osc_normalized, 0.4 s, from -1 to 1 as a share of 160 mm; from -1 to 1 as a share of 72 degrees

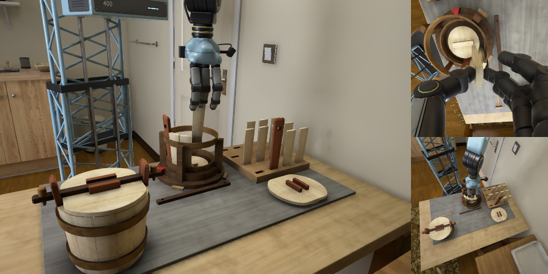R 585 -36 287, -4 3 -100, 83 -55 -5, 7, tips 0 -17 176, 30 37 178, 0 14 178, -30 36 178. Base. Camera 1130 -682 471, -59 73 -34, 77 63 3

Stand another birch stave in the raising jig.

[0.045, -0.026, -0.250, 0.000, 0.000, 0.000, 1.00, 0.000, 0.000, 0.000, 0.000, 0.000, 0.000, 0.000, 0.000, 0.000, 0.000, 0.000, 0.000, 0.000, 0.000, 0.000]
